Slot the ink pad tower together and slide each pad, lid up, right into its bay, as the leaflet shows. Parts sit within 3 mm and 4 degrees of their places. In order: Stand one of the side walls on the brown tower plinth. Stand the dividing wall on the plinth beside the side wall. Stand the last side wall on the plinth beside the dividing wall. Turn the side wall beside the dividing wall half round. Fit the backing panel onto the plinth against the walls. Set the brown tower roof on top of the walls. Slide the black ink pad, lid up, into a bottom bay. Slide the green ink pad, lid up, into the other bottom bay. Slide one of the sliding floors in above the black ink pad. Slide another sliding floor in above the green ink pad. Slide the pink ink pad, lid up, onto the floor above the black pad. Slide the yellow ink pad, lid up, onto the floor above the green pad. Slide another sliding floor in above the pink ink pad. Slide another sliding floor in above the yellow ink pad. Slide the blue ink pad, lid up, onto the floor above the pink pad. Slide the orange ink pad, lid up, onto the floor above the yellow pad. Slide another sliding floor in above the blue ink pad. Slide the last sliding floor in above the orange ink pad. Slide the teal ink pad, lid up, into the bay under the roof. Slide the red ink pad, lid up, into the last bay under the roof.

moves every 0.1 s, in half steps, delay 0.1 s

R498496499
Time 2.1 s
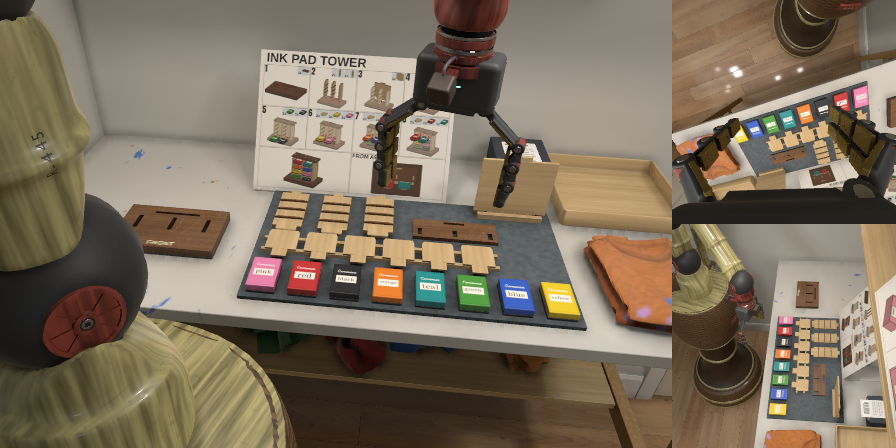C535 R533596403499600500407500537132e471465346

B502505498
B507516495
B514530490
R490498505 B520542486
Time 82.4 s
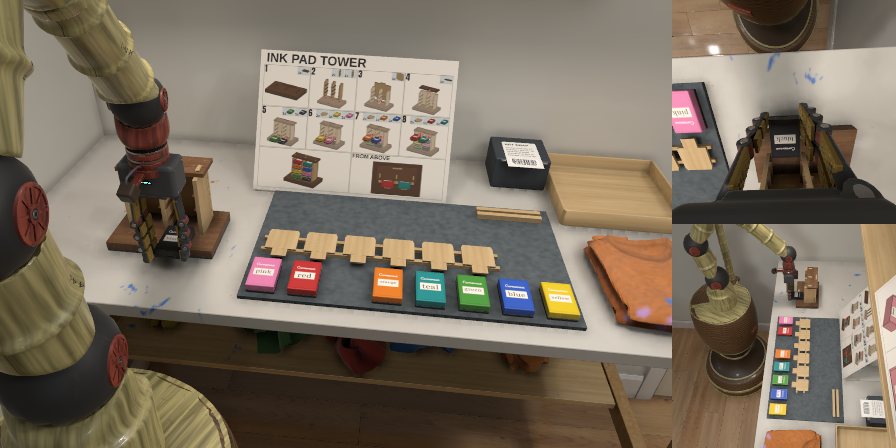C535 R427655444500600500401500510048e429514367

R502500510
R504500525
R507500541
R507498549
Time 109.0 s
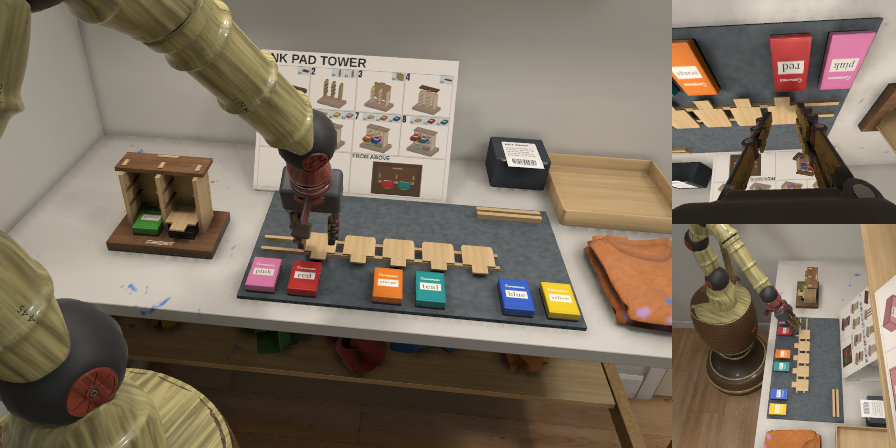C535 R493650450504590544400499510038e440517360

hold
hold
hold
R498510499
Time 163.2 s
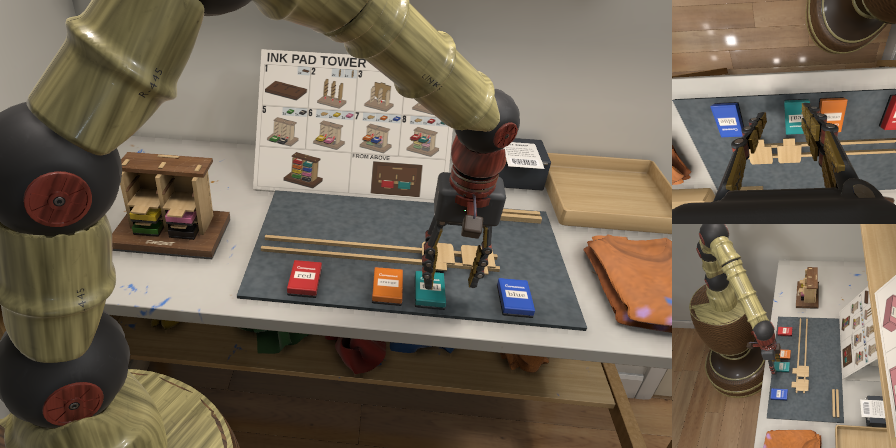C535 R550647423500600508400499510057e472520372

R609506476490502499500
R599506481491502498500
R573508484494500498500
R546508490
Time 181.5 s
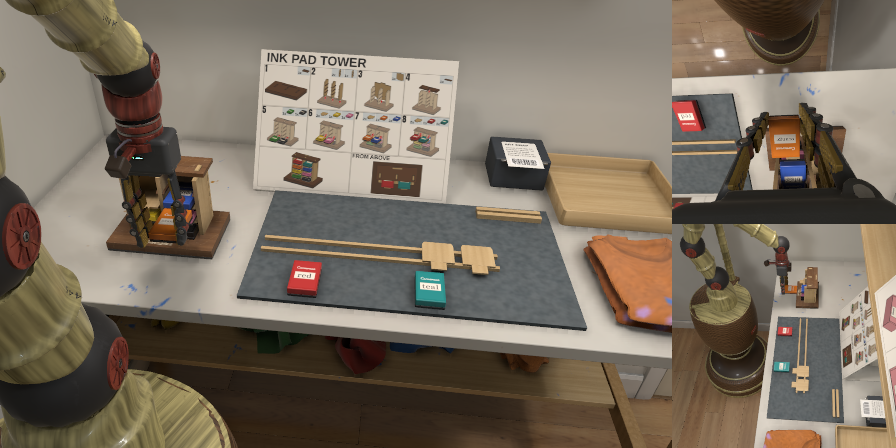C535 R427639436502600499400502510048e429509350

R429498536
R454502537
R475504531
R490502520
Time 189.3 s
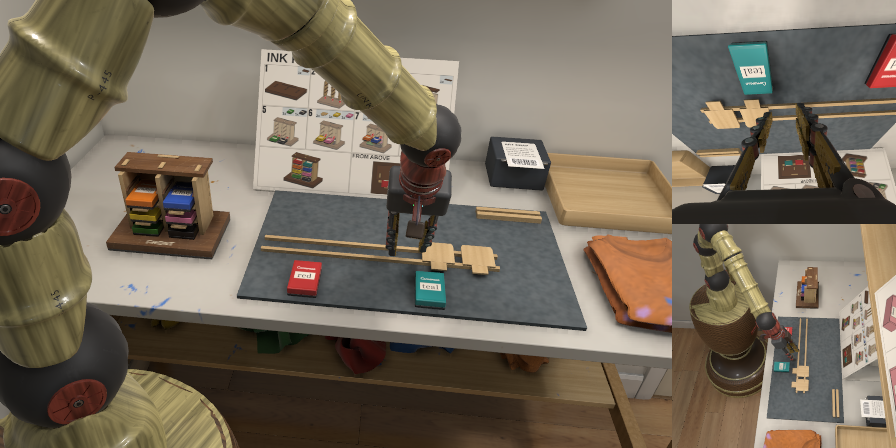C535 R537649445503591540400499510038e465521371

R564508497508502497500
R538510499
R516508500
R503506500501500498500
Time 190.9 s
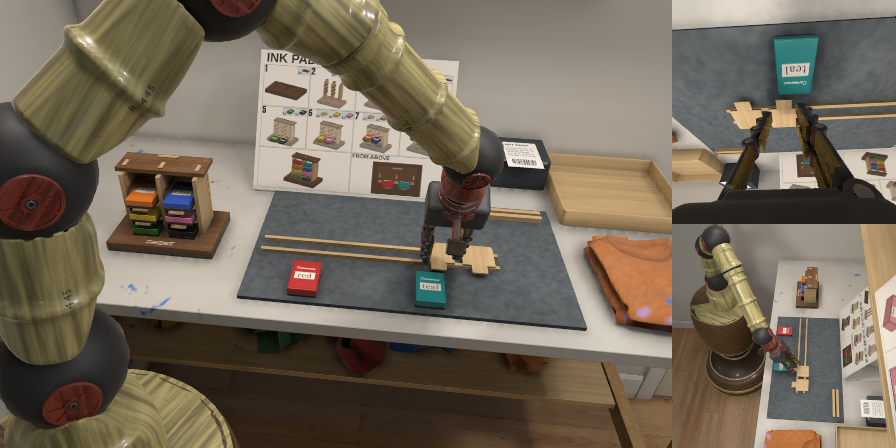C535 R547652445504590544401499510038e473525373

R497522500
R498520499
R497514497
hold
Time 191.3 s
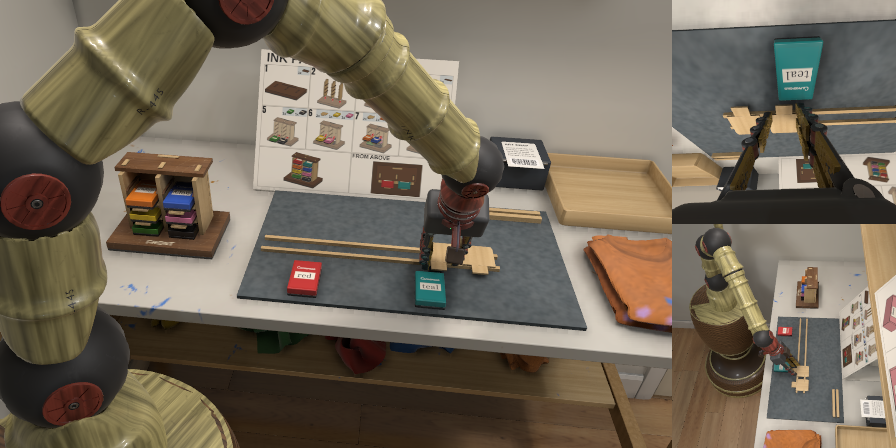C535 R547657445503590544400499509038e475528374

R497498500
hold
R497498500498500499478
R498498499
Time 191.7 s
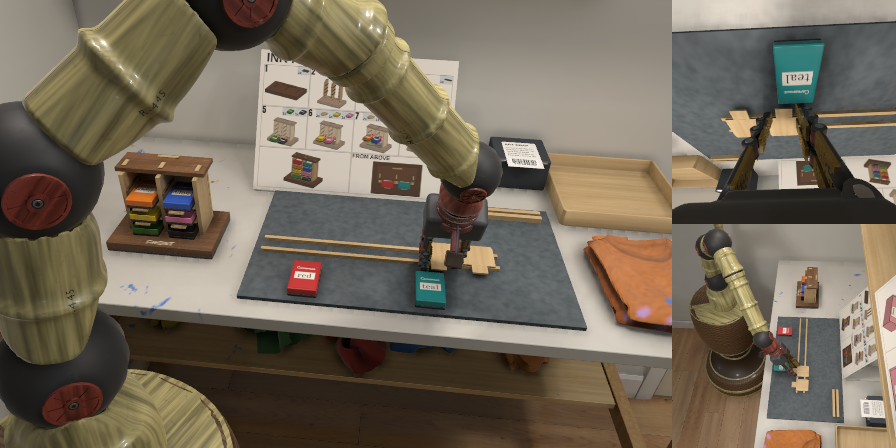C535 R547658446503590544400499509038e475528374

hold
hold
hold
hold
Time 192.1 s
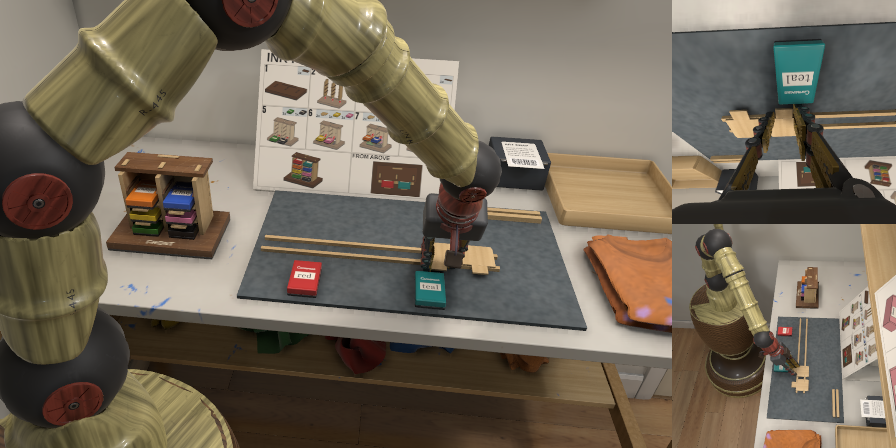C535 R547658445504590543400500509027e475528374

hold
hold
hold
hold
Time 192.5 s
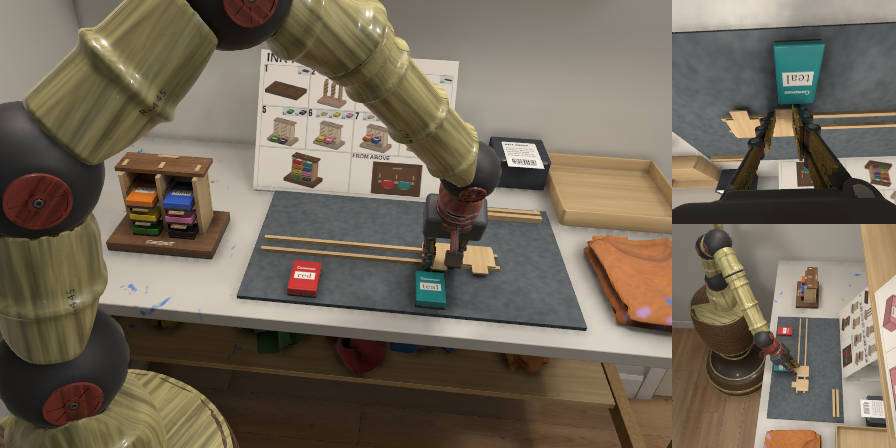C535 R547658445504590543400500509026e475528374

R497484500
R494470500
R479460497
R459462496
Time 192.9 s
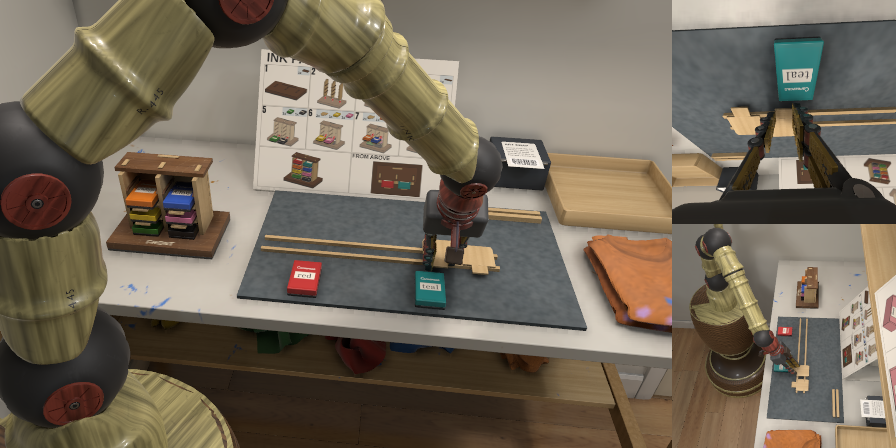C535 R547654446504590543400500509026e472525373

R427466495
R402474493
R386478493
R385478492
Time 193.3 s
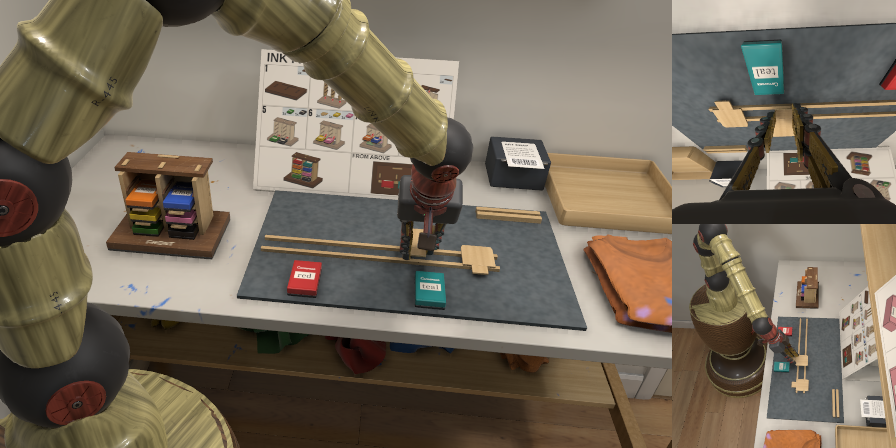C535 R534649445504590543400500510026e462521369

R385478492
R385478492
R385478492
R385478492
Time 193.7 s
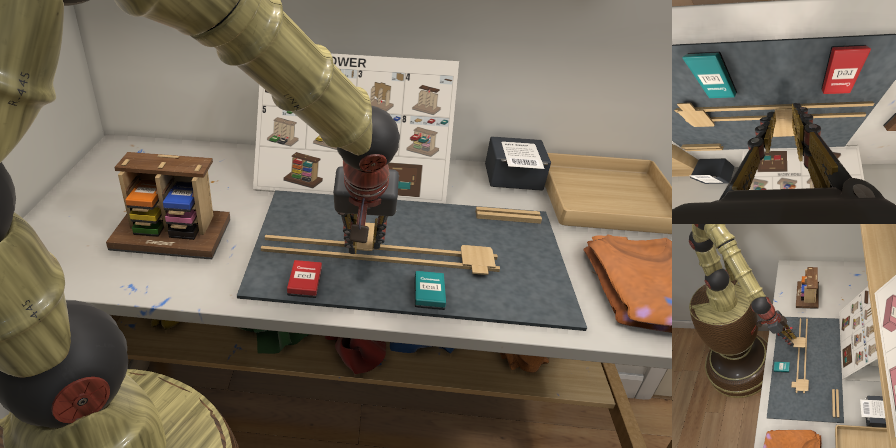C535 R510645443505590543400501510026e445515361

R385478492
R385478492
R385476492
R385478492
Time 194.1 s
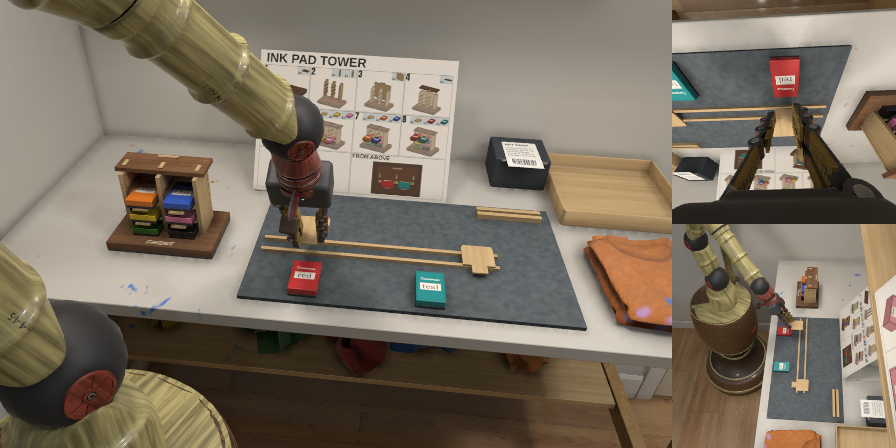C535 R483640441505590543401501510026e427512345

R385478492
R385478492
R385476492
R386476493
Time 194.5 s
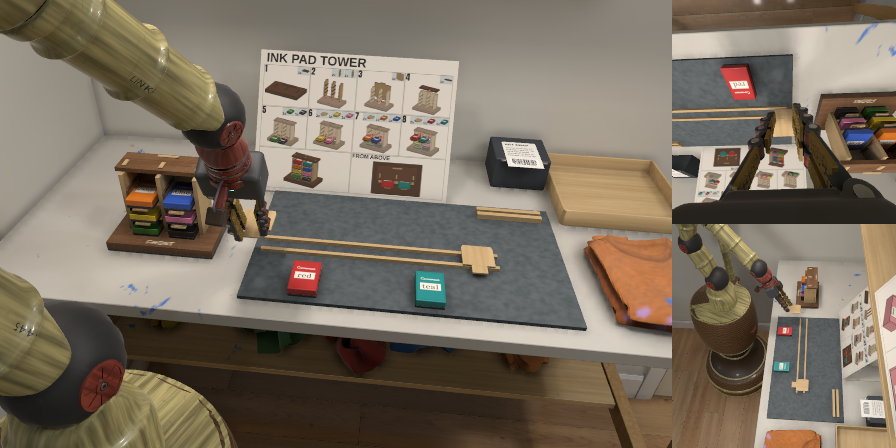C535 R462637439506590543401501510026e423511334

R386476493
R389478496
R403486508
R422492522
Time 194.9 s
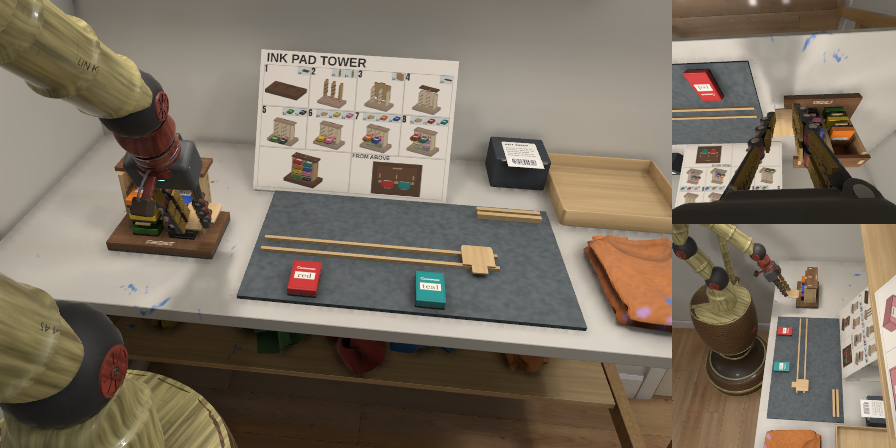C535 R439633438506590543401502510026e427512322

R447500530
R469502532500500503500
R486502522
R495500512
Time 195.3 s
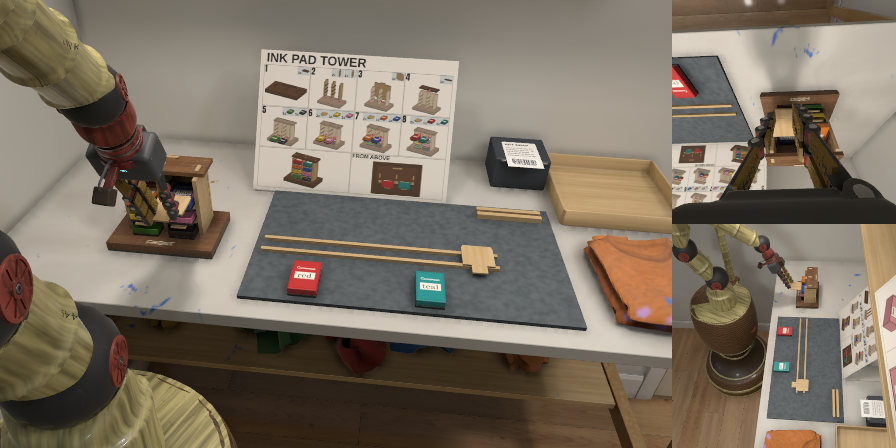C535 R427633444505590543400501510026e431510329

hold
hold
hold
hold
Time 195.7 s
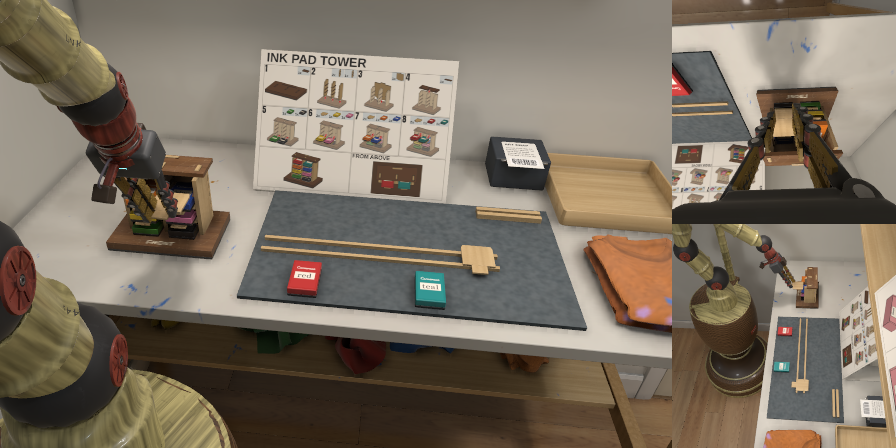C535 R426633445504590543400500510026e431510330

hold
R503496497
hold
R503498497
hold
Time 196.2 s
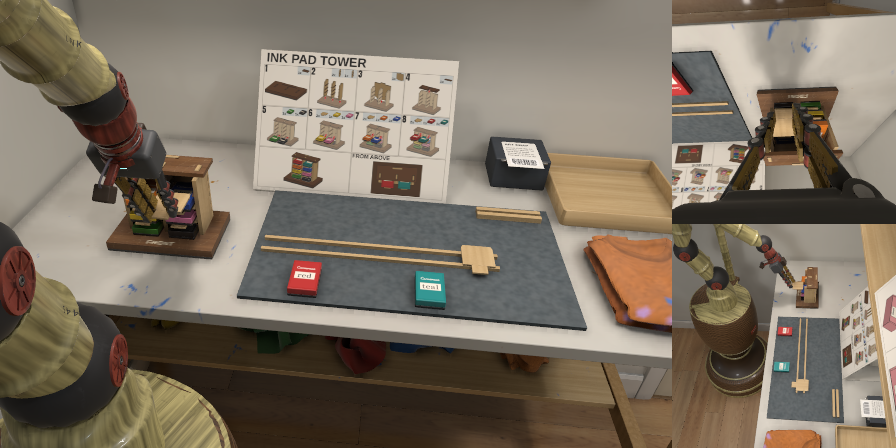C535 R427633445504590543400500510026e431510330

hold
R503498505
R505498512
R504498520
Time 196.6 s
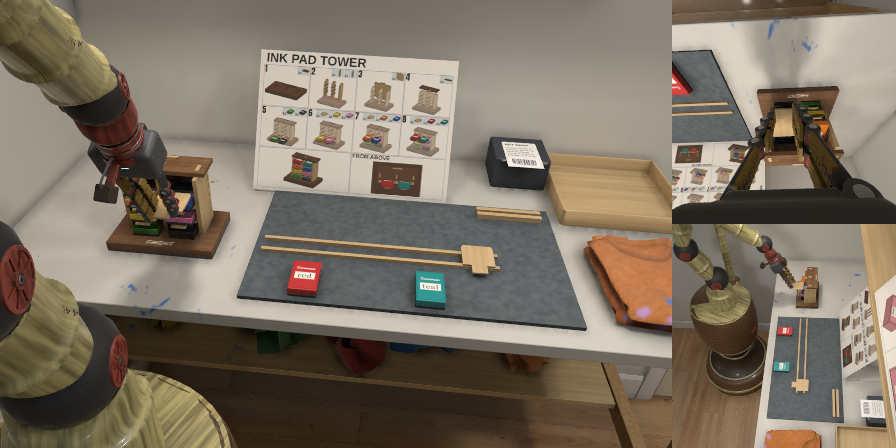C535 R427633447504590543400500510026e431510332

R503498521
R503496530
R505496537
R505498539
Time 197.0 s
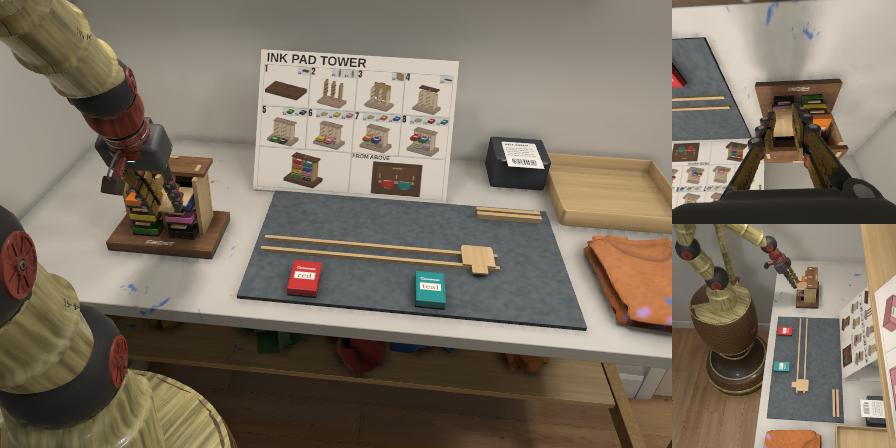C535 R427634452504590543400500510026e430510337

R505498534
R504498522
R504496511502500501510
R502496504502500501508
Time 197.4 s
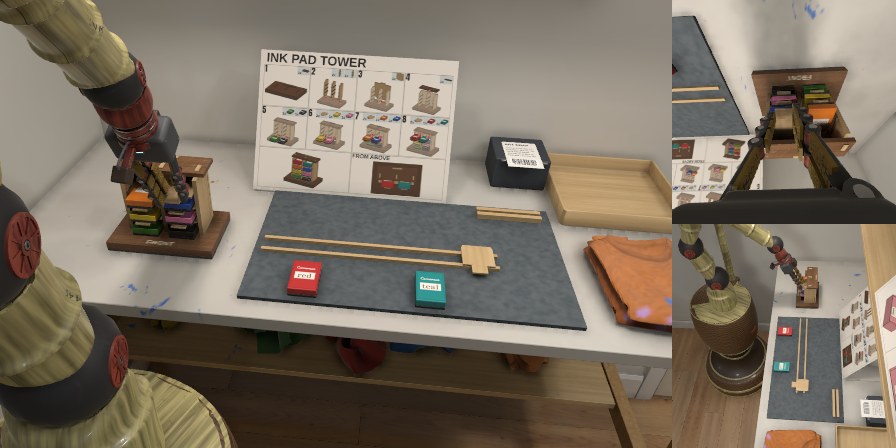C535 R428634459504590543400500510026e430509344

R502496501
hold
hold
hold
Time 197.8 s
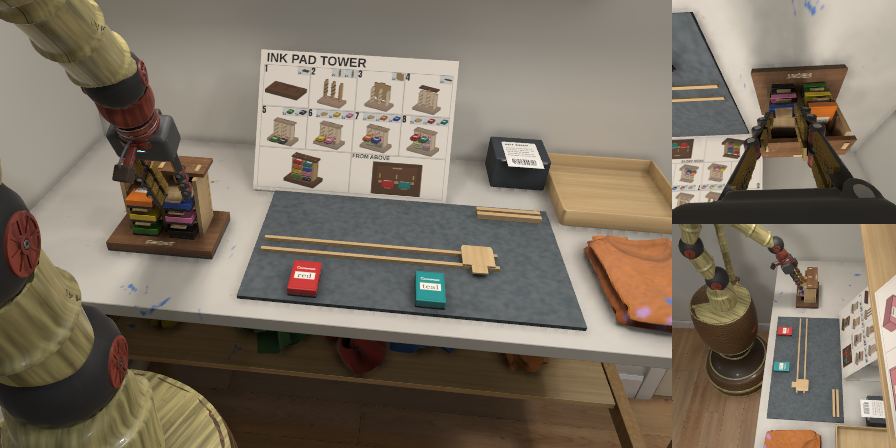C535 R428634459504590543400500510034e430509345

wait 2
R499494486
R500490470
R498486451
R505484440500500500504
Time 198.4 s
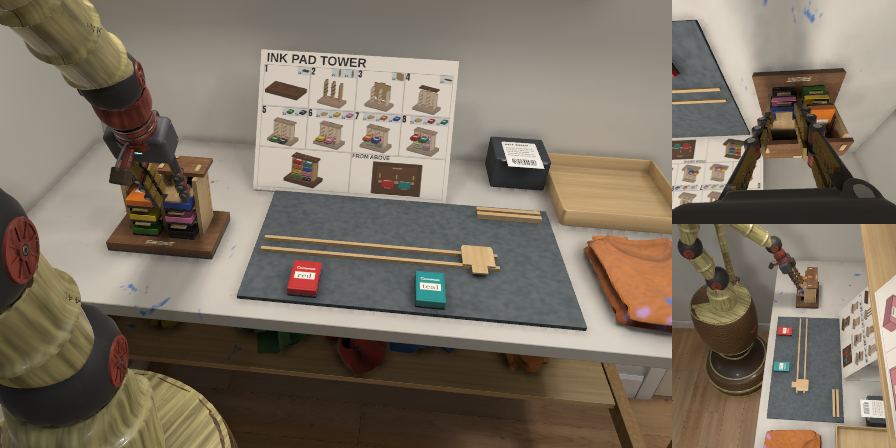C535 R428633456504590543400500510034e430509342

R528490447
R554498465
R584506483
R604510493
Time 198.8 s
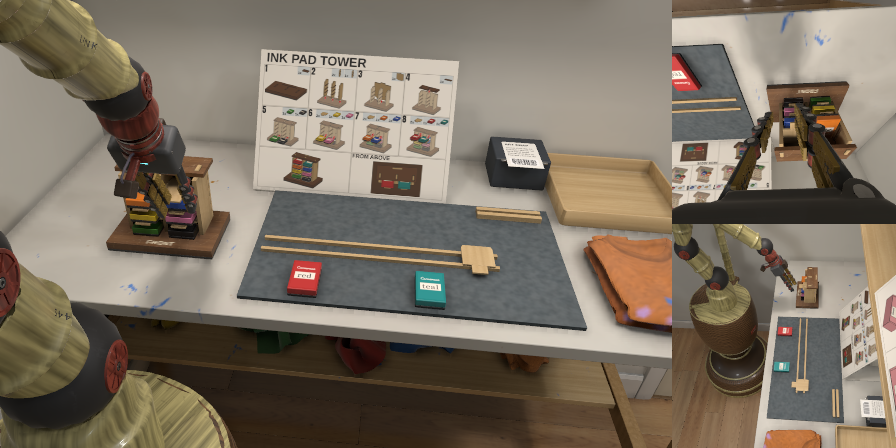C535 R435632447503590543400499510034e429510331

R614514494
R616512493500502497500
R616512493
R616512493
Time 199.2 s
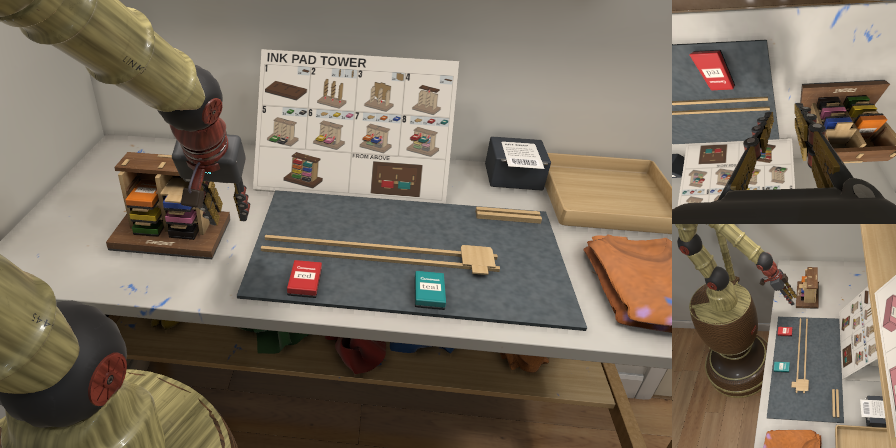C535 R458635446503590543400498510036e425510337

R617514494
R617514494
R616514493
R616512493
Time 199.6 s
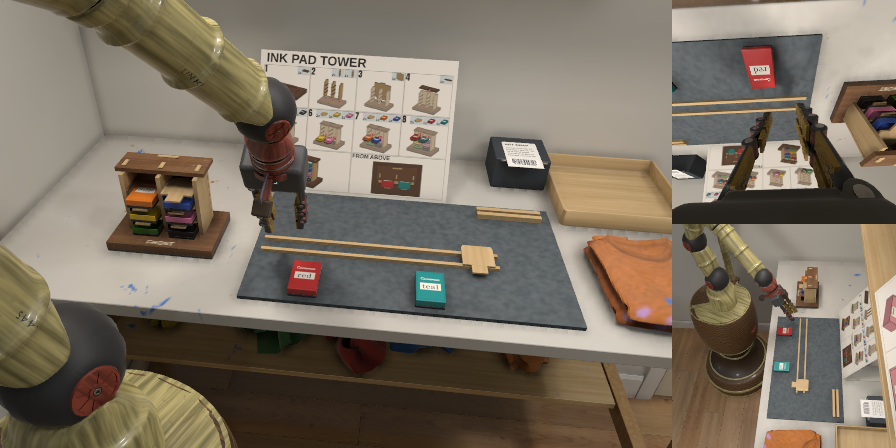C535 R482638446503590543400498510038e429511348

R614512494
R614514494
R614514494
R614512494
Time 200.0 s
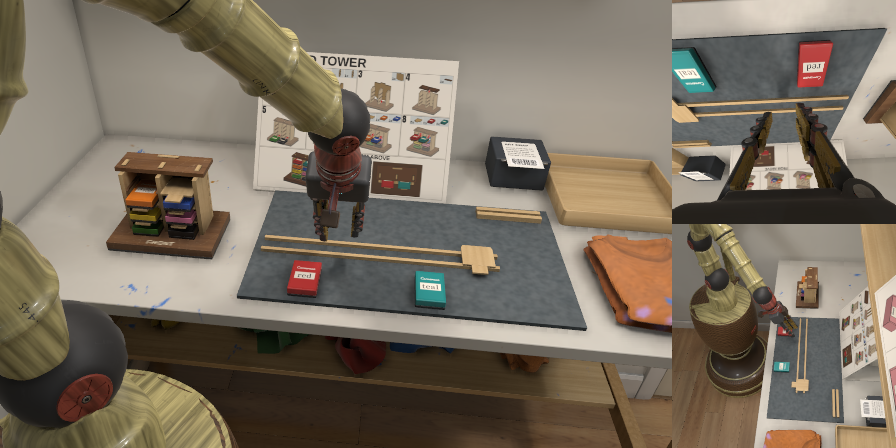C535 R505641445503590544400499510038e440513358

R614512494
R613514496
R613514496
R613512496
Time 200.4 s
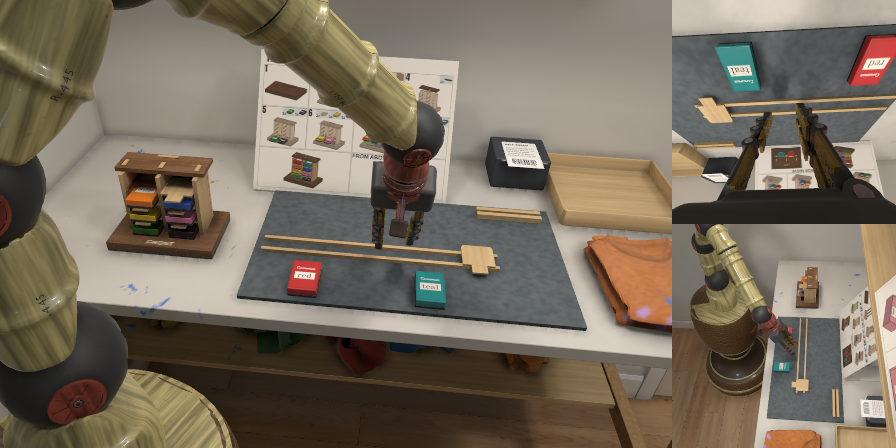C535 R529644444503590543400499510038e455518366

R612512494
R609512495
R605512496
R593510497
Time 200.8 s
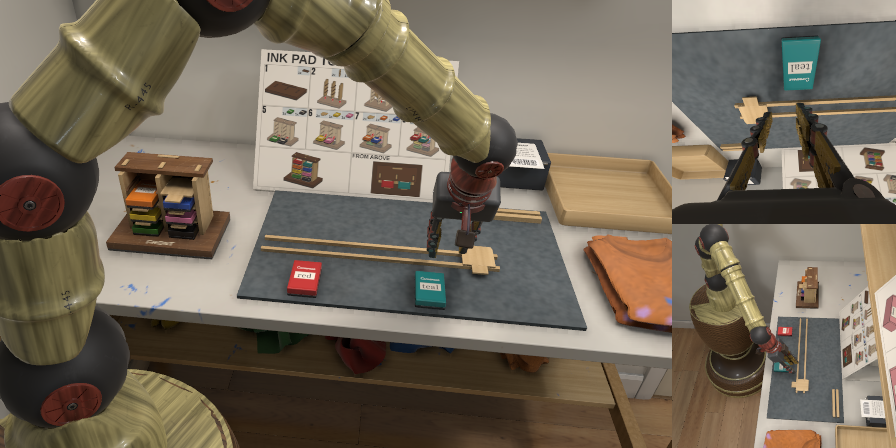C535 R555648444503590543400499510038e476526372

R566512497
R542512497
R518510497
R506506500
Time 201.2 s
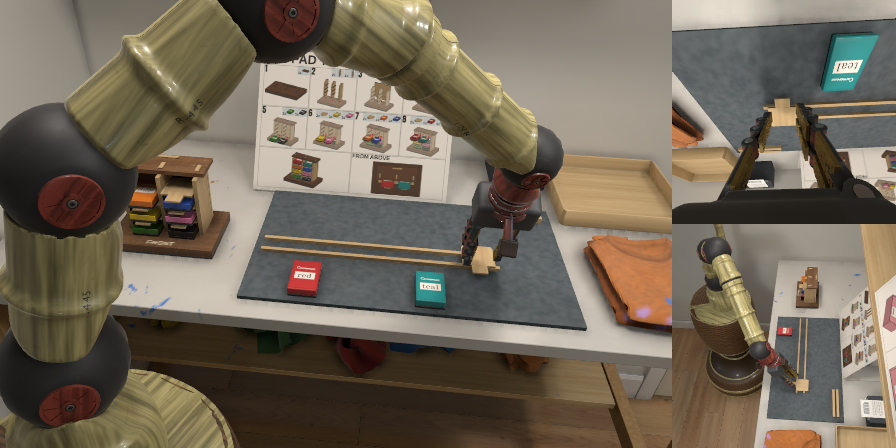C535 R566651443503590543400499510038e483530374

hold
hold
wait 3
R496496499
R494496500
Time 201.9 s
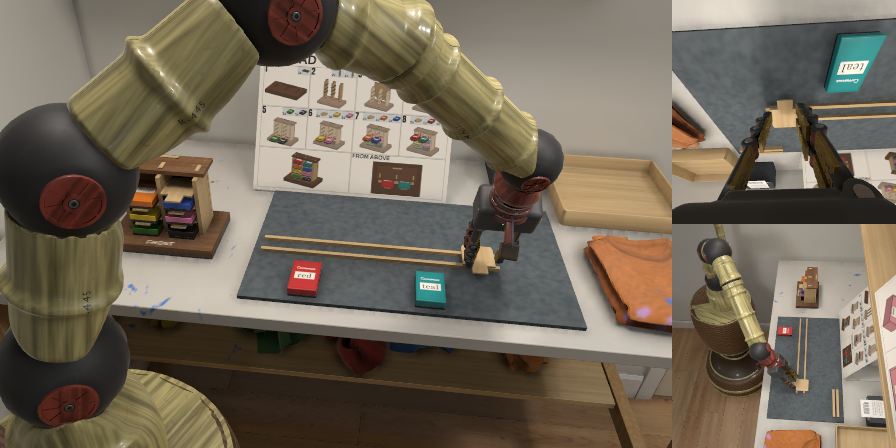C535 R566652443504590543401499510038e484531374

hold
hold
hold
R497506500
R496518502
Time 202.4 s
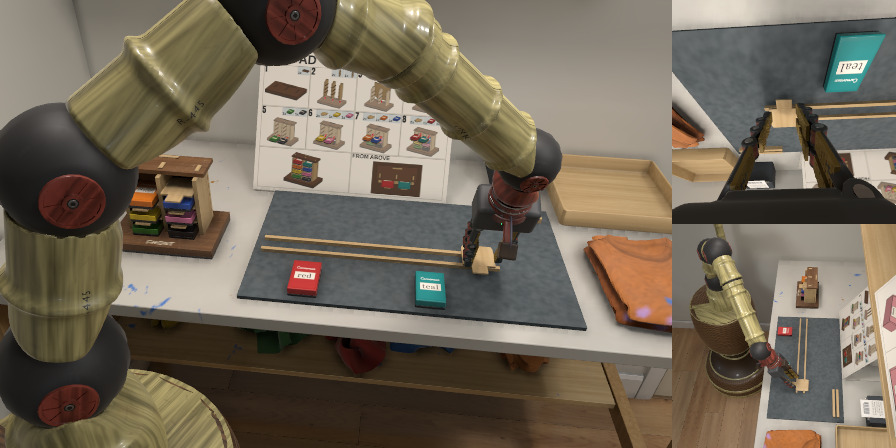C535 R565652444504590543401500510038e484531374

R494524500
R497522500
R498512499
R498504499
